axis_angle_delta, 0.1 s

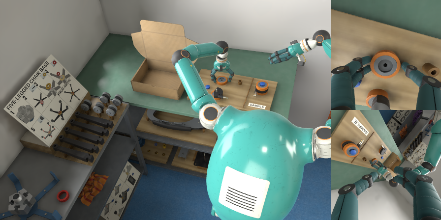R 472 82 293, -22 76 -61, -70 31 64, 36, tips 0 -27 146, 12 26 146, -12 26 147. L 513 370 37, 0 -1 -100, 28 -96 1, 66, tips 0 44 146, 12 -40 147, -12 -39 147. Base. Camera -856 -173 1431, 55 39 -74, 46 -88 -12

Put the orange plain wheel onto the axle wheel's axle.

right gripper: 3.7; thumb: 0.0 0.0 0.0; index: 0.0 0.0 0.0; middle: 0.0 0.0 0.0
left gripper: 5.7; thumb: 0.0 -0.5 0.0; index: 0.0 0.5 0.0; middle: 0.0 0.5 0.0
base: 0.0 0.0 0.0
